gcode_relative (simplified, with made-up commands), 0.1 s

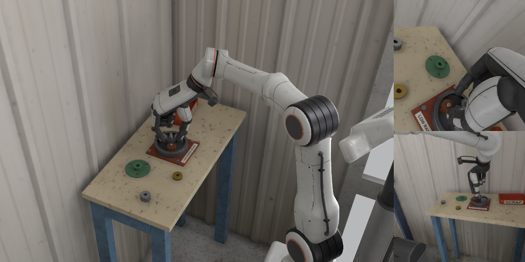R 585 -202 826, 0 0 -100, 87 48 0, 17, tips 22 40 176, 23 93 178, 8 62 105, -14 57 94, -31 55 85. Camera 17 874 1880, 31 -70 -65, -91 -42 2

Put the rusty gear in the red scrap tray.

G91 G1 X0.0 Y-0.4 Z-4.9 A0.0 B0.0 C0.1 S16.9
